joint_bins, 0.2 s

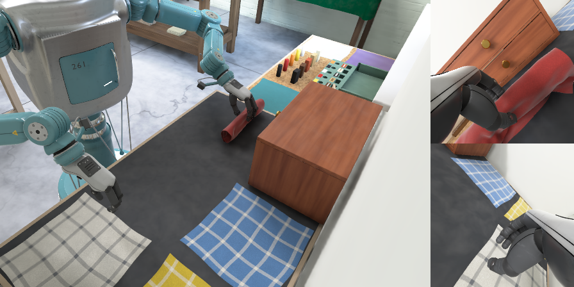R joints 76 48 -60 95 55 -68 30, 626 -251 77, 0 0 -100, 98 22 0, 30, tips 15 24 124, 21 69 125, 4 69 125. L joints 68 60 -70 110 18 -59 73, 617 307 44, 33 4 -94, -93 -12 -34, 23, tips 16 -26 125, 21 -64 125, 4 -63 126. Torso joints 215. Base. Camera 1104 -426 687, -48 57 -67, 73 68 6

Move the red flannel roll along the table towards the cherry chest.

128 128 128 128 128 128 128 80 128 128 128 128 128 128 128 128 128 129 130 128 131 139 124 124 21 128 128 128 128 128 128 128 128 128 128 128 128 128
